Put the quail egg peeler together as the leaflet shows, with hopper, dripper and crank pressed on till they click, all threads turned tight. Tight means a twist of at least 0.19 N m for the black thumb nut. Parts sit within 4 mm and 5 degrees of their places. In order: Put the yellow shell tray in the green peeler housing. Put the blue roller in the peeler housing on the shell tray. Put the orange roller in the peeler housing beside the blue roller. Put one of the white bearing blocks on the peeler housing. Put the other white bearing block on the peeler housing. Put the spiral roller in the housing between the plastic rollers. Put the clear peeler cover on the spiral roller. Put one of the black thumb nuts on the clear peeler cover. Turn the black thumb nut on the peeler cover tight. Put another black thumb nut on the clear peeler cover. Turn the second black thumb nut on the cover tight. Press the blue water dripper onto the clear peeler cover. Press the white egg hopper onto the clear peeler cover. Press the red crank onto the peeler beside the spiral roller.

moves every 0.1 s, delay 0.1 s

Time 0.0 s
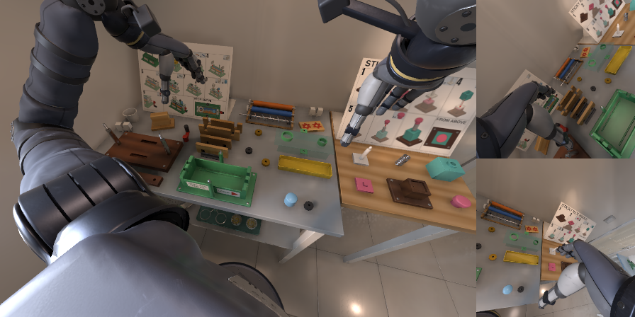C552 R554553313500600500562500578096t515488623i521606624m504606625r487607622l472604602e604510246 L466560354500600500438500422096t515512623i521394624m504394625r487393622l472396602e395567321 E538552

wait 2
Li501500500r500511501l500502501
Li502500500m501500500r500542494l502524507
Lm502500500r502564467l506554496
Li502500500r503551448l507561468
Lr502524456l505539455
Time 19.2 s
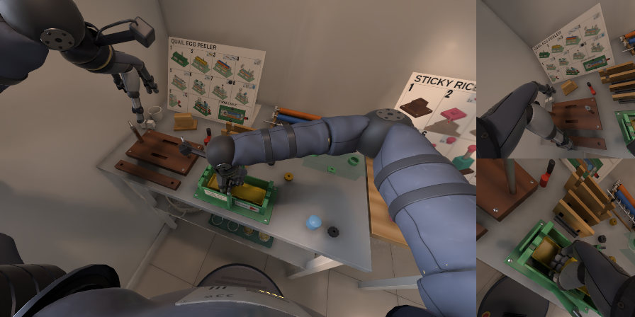C552 R490627316487591461530541586003t515539623i523556624m506557624r490541558l478539553e568560312 L444564344500600500506500400096t515512623i524395624m506394625r490460566l479461560e376543288 E506552

R500495499t499486502i502509503m501507502r500500502l500500502e499495500
R501485503t499485502m501508502r500500502e501487501
R501474505t499485502i502508502m500506502r500500502
R502466506t500492502i500499500m500503501r500500503l501500503
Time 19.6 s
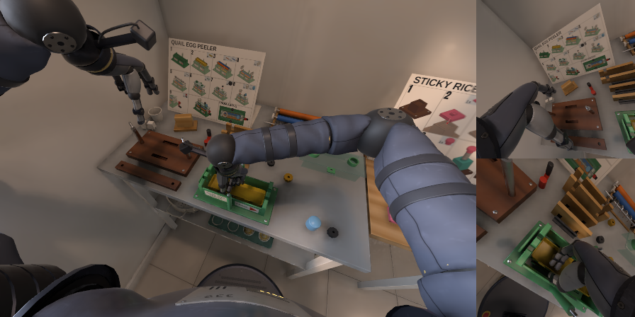C552 R490625317487591461530541586014t515534623i524565626m507561625r490540563l478539557e569558312 L444565344500600500506500400096t515512623i524395624m506394625r490460566l479461560e375544288 E506552

R502462505t501504500i499495499m499497499l501500502
R501464503t502519495i498490497m499491496r500500499l500501499
R502467503t501517496i499493498m499492497l500500498
R505472506501500500500t500503499i500501500m500501500r500500499l500500499
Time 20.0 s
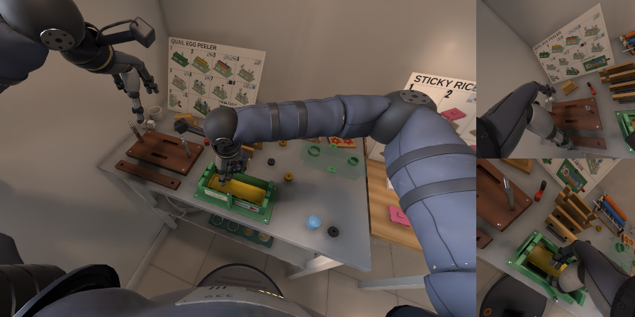C552 R491610319487591462529540587011t516534623i524561625m506560624r490540565l479539559e570550312 L444564344500600500506500400096t515512623i524395624m506394625r490460566l479461560e376543289 E506552

R511477513502500499500t499486503i501510501m501511502r500500502l500500501
R520482522504500498500t499481503i500512501m501513502l500500502e515485496
R526488531505501498500r500500502e519488495
R530496536507501498500e521494494
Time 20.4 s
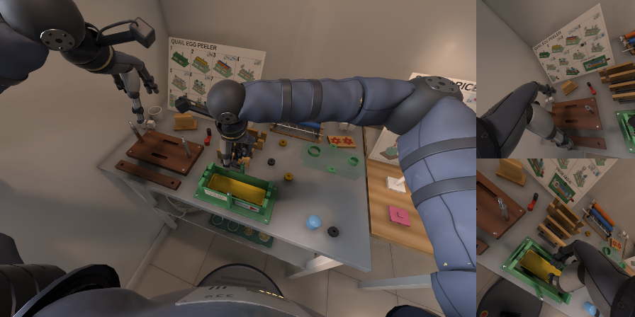C552 R496600325488593465530537588021t515530624i524566625m506566625r490540565l478539558e575544311 L444564344500600500506500400096t515512623i524395624m506394625r490460566l479461560e376543289 E506552

R532503537507500498500e523498493
R533505539508500497500
R533506540508501497500
R534506540508501497500
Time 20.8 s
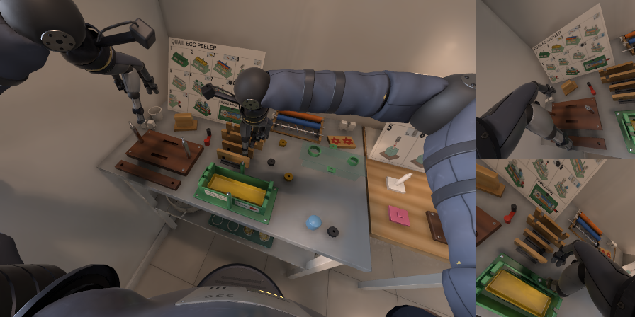C552 R509600341491596474532527591032t515523624i523570625m507570625r490540566l478539559e583542308 L444564344500600500506500400096t515512623i524395624m506394625r490460566l479461560e376543289 E506552

R534507540508500497500
R534507540508500497500
R533507539508501498500e512503495
R533506540508501498500e509501496
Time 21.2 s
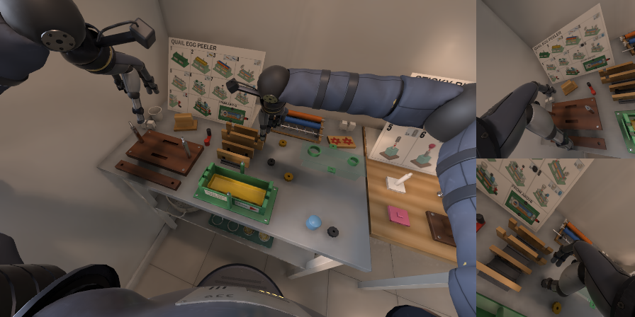C552 R524603359496599485533515593032t515523624i523570625m507570625r490540566l478539559e590544306 L444564344500600500506500400096t515512623i524395624m506394625r490460566l479461560e376543289 E506552

R533506540508501497500
R534507540508501497500
R534507540508500498500
R533507539508500498500
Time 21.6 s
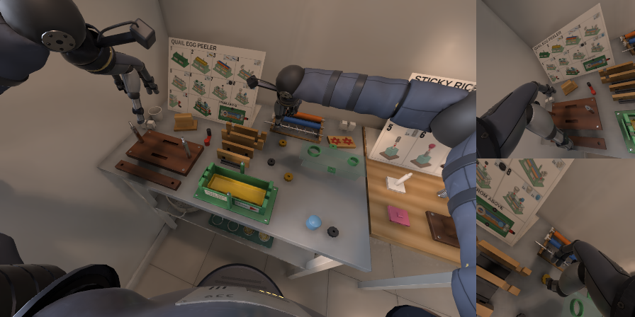C552 R539606377499600496535504594032t515523624i523570625m507570625r490540566l478539559e593546305 L444564344500600500506500400096t515512623i524395624m506394625r490460566l479461560e376544289 E506552

R533507539508501497500e499507501
R532507539508501497500e496507502
R528506535508500498500e496506503
R521504526506500499500
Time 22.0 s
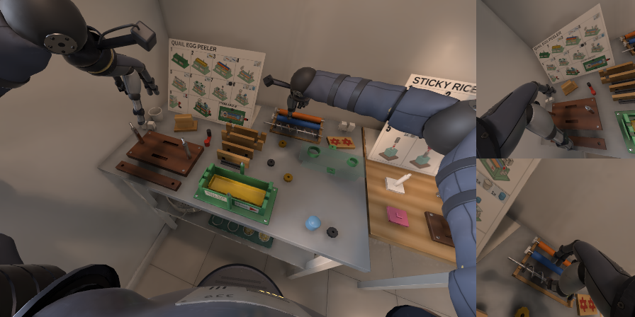C552 R553609394503600507535492593032t515523624i523570625m507570625r490540566l478539559e593550305 L444565344500600500506500400096t515512623i524395624m506394625r490460566l479461560e375544288 E506552

R513501516504501499500
R505501507
R501501502501500500500
hold
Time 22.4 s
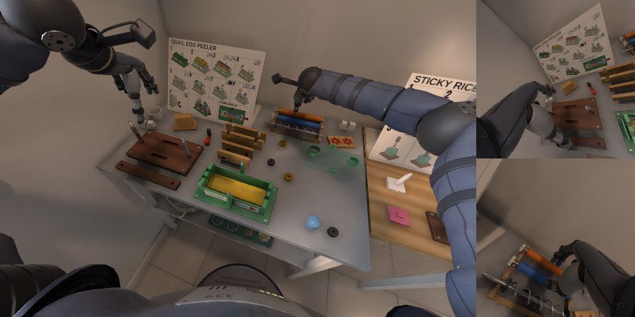C552 R560610402505599512535487593032t515523624i523570625m507570625r490540566l478539559e592551305 L444564344500600500506500400096t515512623i524395624m506394625r490460566l479461560e376544288 E506552

hold
hold
R499513502
R499527504
R499533504
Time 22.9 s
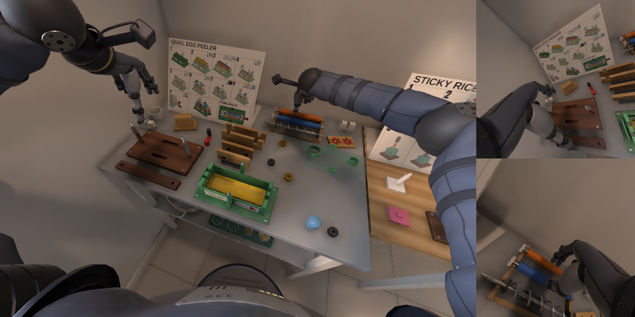C552 R560612403505599513535486593032t515523624i523570625m507570625r490540566l478539559e591553306 L444564344500600500506500400096t515512623i524395624m506394625r490460566l479461560e376544289 E506552

R499530502
R500525500
R500518500t500504500i500497500m500496500
R500509500t500505500m500495500
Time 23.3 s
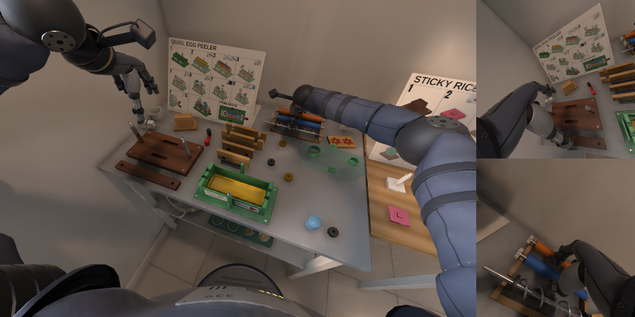C552 R560625404505599512535487593032t515523624i523570625m507570625r490540566l478539559e588560306 L444564344500600500506500400096t515512623i524395624m506394625r490460566l479461560e376544288 E506552

Ri500496500m500495500
Rt500504500i500496500m500495500
Rt500504500m499500500
Rt500501500i500496500m500501500
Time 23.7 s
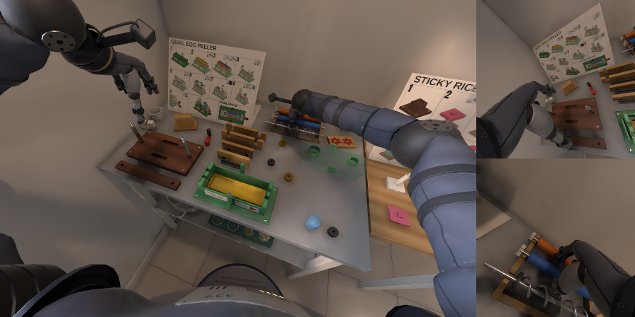C552 R560628404505599513535486593023t515528624i523566625m507565625r490540566l478539559e587562306 L444564344500600500506500400096t515512623i524395624m506394625r490460566l479461560e376544288 E506552

Ri500501500m500499500
Rt501508498i500497499m500494498r500500499l501500499
Rt501516495i499493498m499490497r500500497l501500497
R500498500t502521493i499490497m499489496
R500487500r500500497e501490502
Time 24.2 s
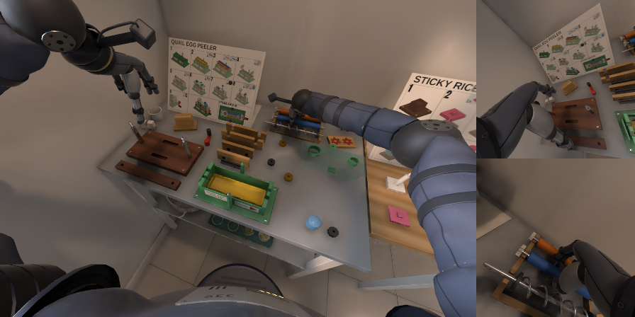C552 R560628404505599513535486593019t515530624i523564625m506564625r490540564l479539557e587562306 L444564344500600500506500400096t515512623i524395624m506394625r490460566l479461560e376544288 E506552

R499475499r500500497l500500498
R497471495500496499500m500489495l501500498
R494473490500491498500i499491497r500500497l501501498
R491477484499484497500r500500497l500501498
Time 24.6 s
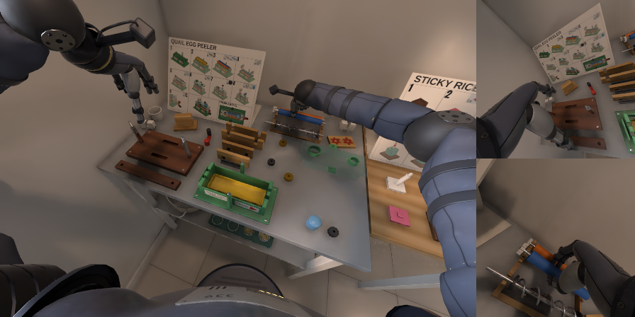C552 R559618403505599513531486594018t515530624i523564625m506563625r490540561l479539555e590556306 L444564344500600500506500400096t515512623i524395624m506394625r490460566l479461560e376543288 E506552

R487482479499478496500
R485485476499475495500m499490496r500501497l500500498e523485488
R484485475498474495500e520484488 Le499499499
R484486475498474495500l500501498e517487489
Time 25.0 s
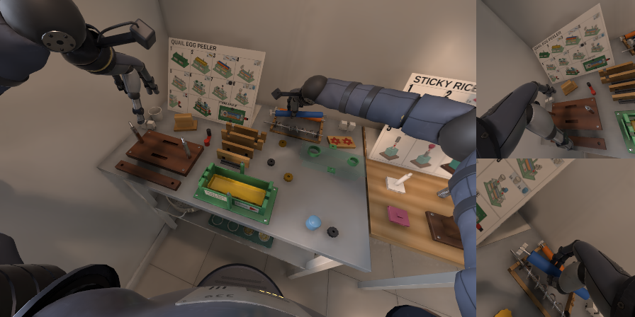C552 R553611394507599514499486599018t516530624i524564625m506563625r490541558l479540553e599551301 L444565344500600500506500400096t515512623i524395624m506394625r490460566l479461560e375544288 E506552

R484488475498474495500e515488489
R484489475499473496500r499501499
R484491475498474496500
R484492475498474495500
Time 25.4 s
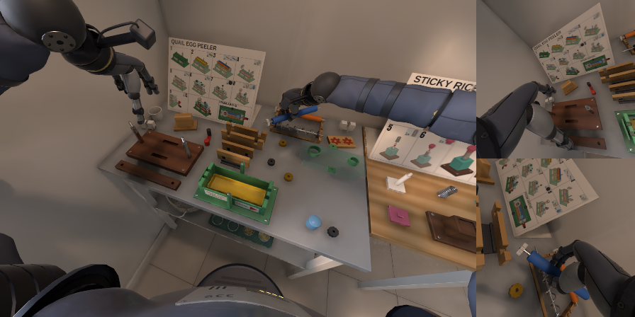C552 R546606383509598515460490591018t516530624i524564625m506563625r490542556l478541551e606546297 L444564344500600500506500400096t515512623i524395624m506394625r490460566l479461560e376543288 E506552

R484495475498474495500
R485496475499474495500
R484496475499474496500
R484496475498474495500e502497498
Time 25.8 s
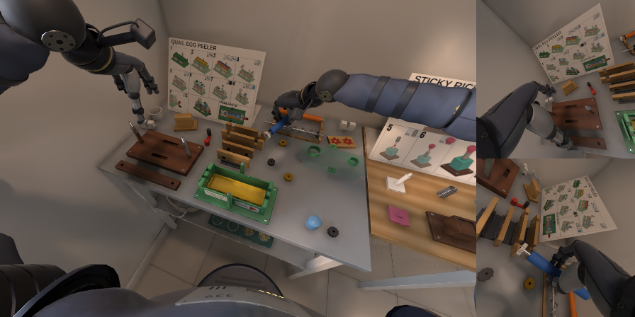C552 R540604372510598517428496569018t516530624i524564625m506563625r490542556l478541551e609544294 L444564344500600500506500400096t515512623i524395624m506394625r490460566l479461560e376543288 E506552

R485497475498474495500e500499500
R484497475498474495500e499501501
R484497475498474495500e498503502
R484496476499474495500e494502505
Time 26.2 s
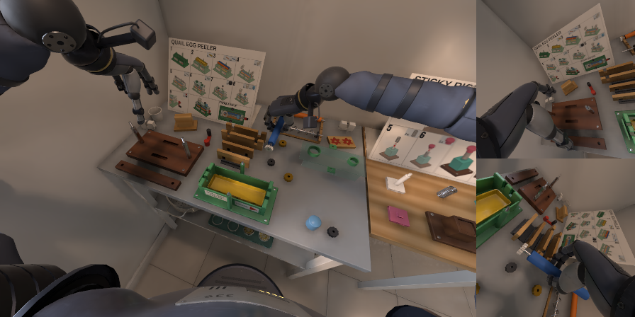C552 R533602361511598519407503537018t516530624i524564625m506563625r490542556l478541551e610544293 L444565344500600500506500400096t515512623i524395624m506394625r490460566l479461560e376544288 E506552

R485497475499474495500e494502505
R485497475498474495500e494501505
R484497475498474495500e490501508
R484497475498474495500e488500509
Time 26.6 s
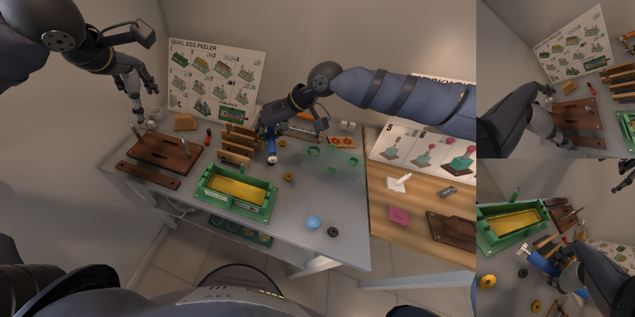C552 R526601351510597521401511498018t516530624i524564625m506563625r490542556l478541551e607544295 L444565344500600500506500400096t515512623i524395624m506394625r490460566l479461560e376544288 E506552

R484497475499474495500t500520494r500501500e489500508
R485496475499474495500e487499509
R485497475498474495500e483498511
R485497476498474495500e482498511
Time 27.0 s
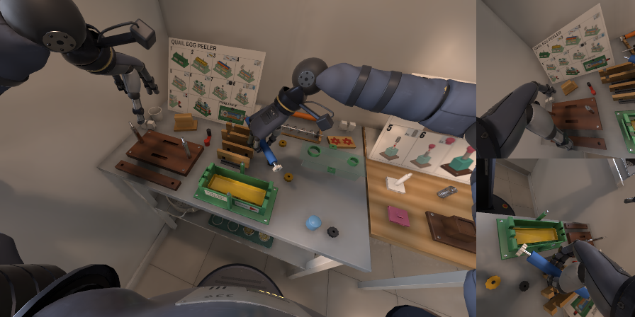C552 R519600340509597523410517460018t515530624i524564625m506564625r490542556l478541551e602544299 L444565344500600500506500400096t515512623i524395624m506394625r490460566l479461560e376543288 E506552

R485498476499474495500e481498511
R485500476499475495500e480500511
R484501475498475495500e478498511
R484505475498474495500
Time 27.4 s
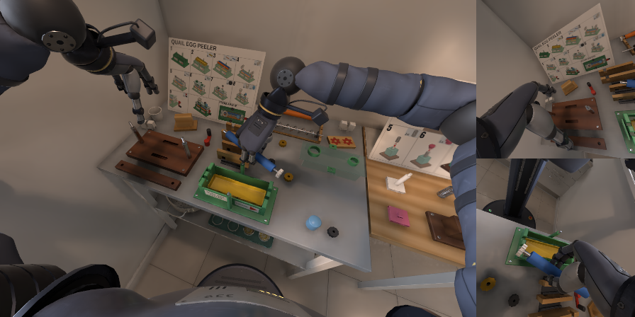C552 R513599330507597524433522429018t514530624i524564625m506564626r490543556l478541551e595543304 L444565344500600500506500400096t515512623i524395624m506394625r490460566l479461560e376543288 E506552

R485509476499475495500
R488514480499480496500
R492518486499486497500
R496522492499493499500
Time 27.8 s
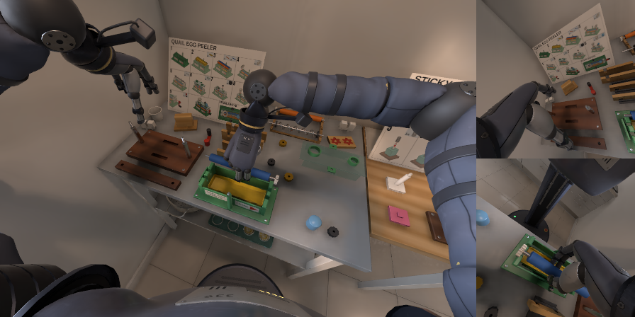C552 R507604320505597524462524411018t514530624i524564625m506564626r490543556l478541551e585545308 L444564344500600500506500400096t515512623i524395624m506394625r490460566l479461560e376543289 E506552

R499523497t502520493m500489495e498509501
R500515500e498505501
R500506500
hold
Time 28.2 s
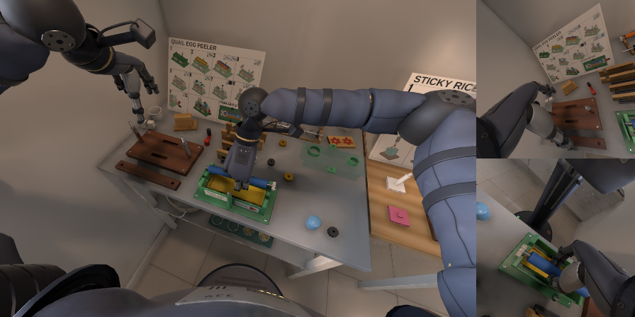C552 R506612319505597524466524409018t514530624i524564625m507564626r490543556l478541551e582549309 L444565344500600500506500400096t515512623i524395624m506394625r490460566l479461560e376544288 E506552

hold
hold
hold
R501505499501501502500
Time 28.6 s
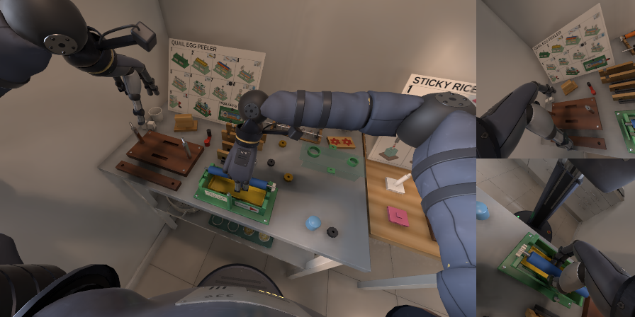C552 R506613319505597524465524409018t515530624i524564625m507564626r490543556l478541551e583550309 L444565344500600500506500400096t515512623i524395624m506394625r490460566l479461560e375544288 E506552

R502510498502501503500
R503514499501501502500
R502515499t503520493
R500513500
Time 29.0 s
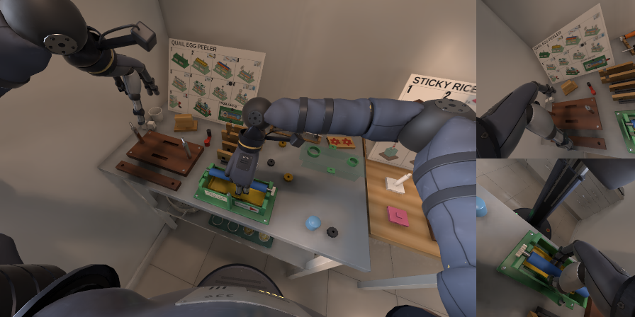C552 R507618319502597525463524410018t515530624i524564625m507564626r490543556l478541551e585552308 L444565344500600500506500400096t515512623i524395624m506394625r490460566l479461560e375544288 E506552

R499510500
R500508500
R501506500
R501504500
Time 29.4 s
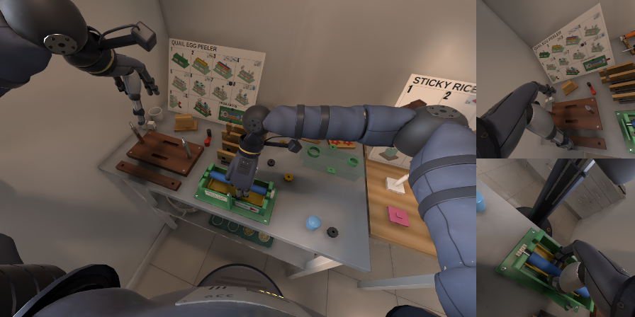C552 R507622319502597525464524410018t515530624i524564625m507564625r490543556l478541551e585555308 L444565344500600500506500400096t515512623i524395624m506394625r490460566l479461560e376544288 E506552

hold
R500500499
hold
R500500500t502515495i499493498m499491496
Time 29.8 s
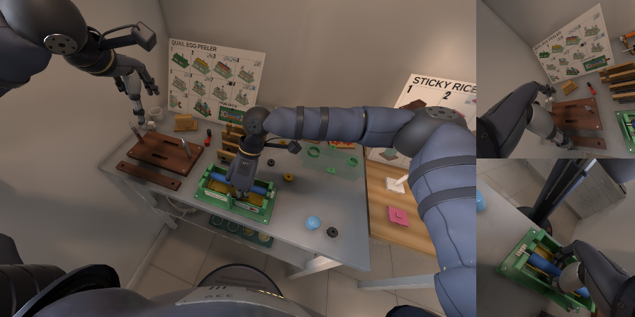C552 R507623319502597525463524410018t515530624i524563625m507564625r490543556l478541551e585556308 L444565344500600500506500400096t515512623i524395624m506394625r490460566l479461560e376544288 E506552

Rt501505499i499498500m500497499
Rt500499500i500501500m500501500
R500499500t500498500i500502500m500502500
Rt500497500i500503500m500503500
hold
R500500500m500502500
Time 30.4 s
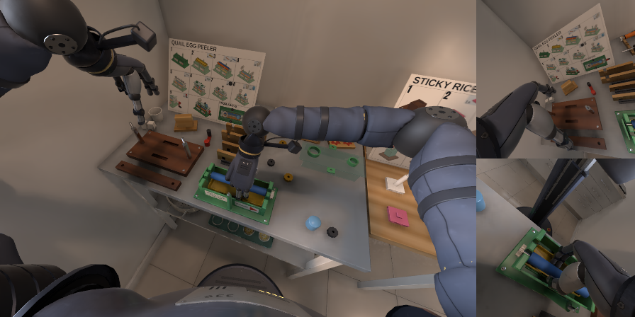C552 R507623319502597525463524410025t515527624i524567625m507567626r490543556l478541551e585556308 L444565344500600500506500400096t515512623i524395624m506394625r490460566l479461560e375544288 E506552

R500498499t500499500r500499504l501498502 L499501501500499500500t500496501i500507501m500504500
R500488497l500498505e502490500 L495505506501495500500t500488501i500515501m500512500
R500477495i500501500r500499503 L490511513501490501500t500489501i500514501m500512500
R500471495r500499505 L486516518501486501500t500487500i500510500m500512500
R501472498500501500500t500497500i500503500m500502500r500499505l501500502 L484519522501484502500t500495500i500504500m500505500
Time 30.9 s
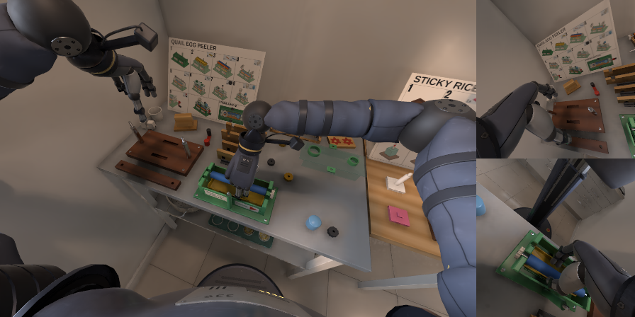C552 R506618318502597525463524410027t515526624i523567625m507568626r490541560l478539554e585552308 L443566346500600501511501401085t515504624i524406626m506402625r490460566l479461560e376544289 E506552

R506480506500507502500r500499505 L483521523502482502500t500494500i500502500m500505500
R512488514501515505500t500498500r500500502l501500502 L483521523502482502500t500496500m500502500
R517496520502521507500r500500501l500500502e528499487 L483520523502482502500t500489500i500504500m500505500r500499498l500500498
R520500524502524508500r500500501e531501484 L483520523502482502500t500497500i500501500m500502500r500500499l500500499
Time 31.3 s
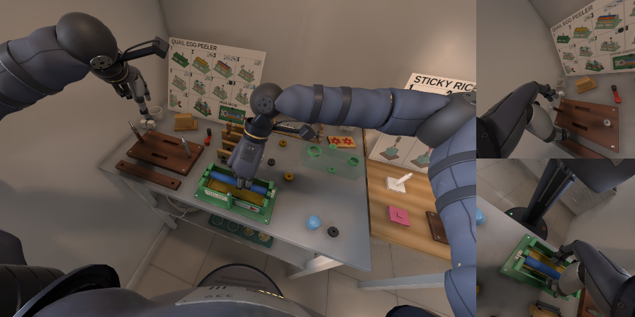C552 R509608320502597526453523415032t515523624i523570625m507570626r490540565l479539557e591548306 L435576357497600502538503408068t515495624i524412626m506411625r490460566l479461560e378547292 E506552

R522501527502527509500l500500502 L483520523502482502500t500502500
R524501529503529510500 L482520523502483502500r500500501l500500501e508505511
R524502530503529510500 L483520523502483502500t500503500e510502512
R525502530503529510500 L483521523502482502500
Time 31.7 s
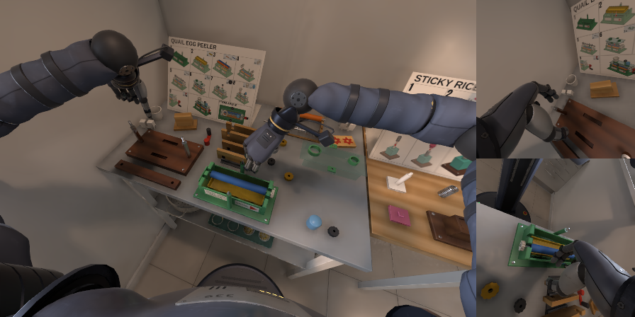C552 R517607330500596528425519437032t515523624i523570625m507570626r490540566l478539559e604549298 L428582366495600503559506419064t515492624i524414626m506413625r490460565l479461559e381549297 E506552

R525502530503530510500 L483521523502482502500
R524501530503530510500 L483520524502482502500
R523501530503529510500 L482520524502482502500
R523501530504529510500e515501484 L482521523502483501500
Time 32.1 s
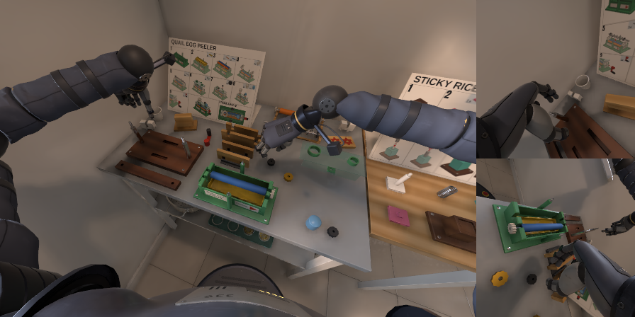C552 R529609345500595532402506482032t515523624i523570625m507570626r490540566l478539560e614552289 L419593377491599504580510440065t515494624i524413626m506413625r490460566l479461560e387553303 E506552

R524501529504530510500e512500486 L482520523502483501500
R524501529503530510500e510499489 L483520523502482502500
R524502530503529510500 L483520523502482502500e525509518
R524501530503529509500 L483520523502483502500
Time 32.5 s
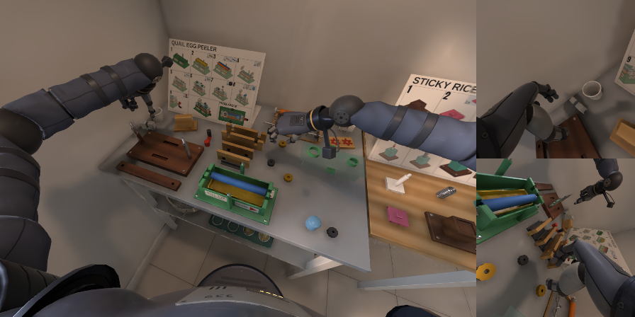C552 R539609358501593537404491526032t515523624i523570625m507570626r490540566l478539560e620553284 L411602388488599503592512464065t515494624i524413626m506413625r490460566l479461560e395557310 E506552

R523500530503530510500e503513495 L485515521502486502500
R523502529503530510500 L489514515502489502500
R524502530503530510500 L494507509502493501500
R523502530503530509500 L498503503
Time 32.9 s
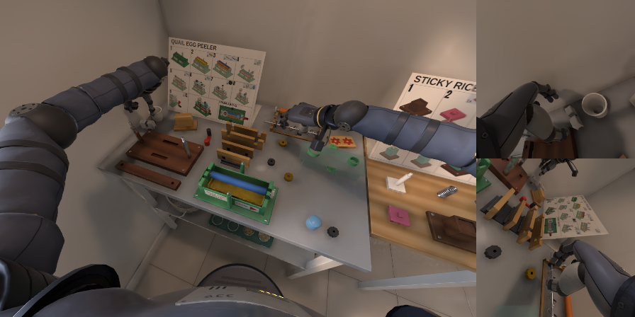C552 R549610371504592539426476563032t515523624i523570625m507570626r490540566l478539560e621557281 L405609396485599502598515485065t515494624i524413626m506413625r490460566l479461560e407559316 E506552

R523502530503531509500 L499501500
R523501530503531510500 L499500500500500500500
R523501531503530510500
R524502531503530509500 L501500500
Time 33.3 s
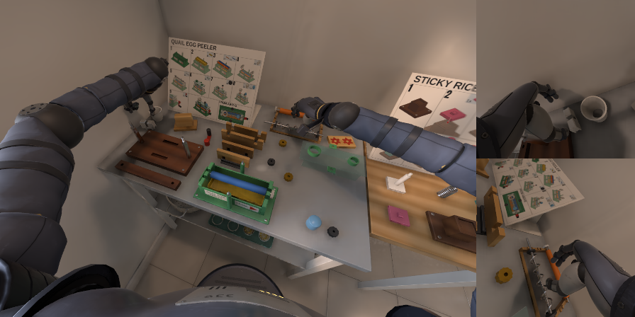C552 R560610384508591540465465587032t515523624i523570625m507570626r490540566l478539560e618568283 L404610397485599502598516488065t515494624i524413626m506413625r490460566l479461560e408560317 E506552

R524502531503531509500e478514517
R523502530503530509500e475511519
R519501526503527508500e475509518
R515502520502522506500e477507516
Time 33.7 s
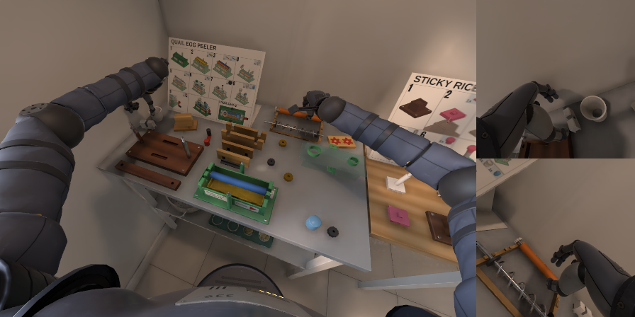C552 R570611397512591539511460591032t515523624i523570625m507570626r490540566l478539560e609574290 L404610397485599502598516488065t515494624i524413626m506413625r490460566l479461560e408560317 E506552

R509501512501513504500e485503511
R504501505500506502500
hold
hold
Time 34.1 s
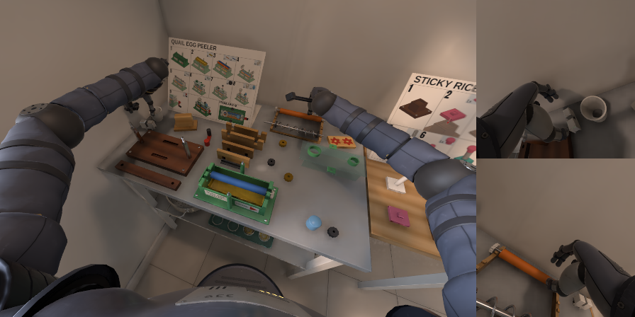C552 R575611403514592538533460586032t515523624i523570625m507570626r490540566l478539560e603576294 L404611397485599502598515488065t515494624i524413626m506413625r490460566l479461560e408560317 E506552

hold
R501513505500501499500
R502525511
R502530512
